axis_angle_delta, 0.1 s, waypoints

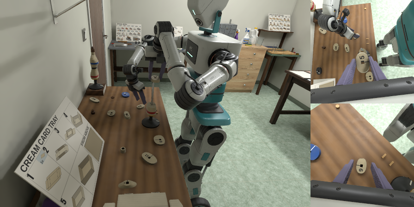R 400 -124 56, -31 -24 -92, -62 79 0, 60. L 347 117 323, 2 -39 -92, -100 -5 0, 44. Base. Camera 472 1015 667, -13 -87 -48, -99 11 7

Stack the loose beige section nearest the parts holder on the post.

right position: 0.0 0.0 0.0; rotation: -0.10 0.41 -0.91 0.2
left position: 0.4 -4.2 -0.5; rotation: -0.95 -0.19 0.25 0.1; gripper: 3.5
base: 0.0 0.0 0.0
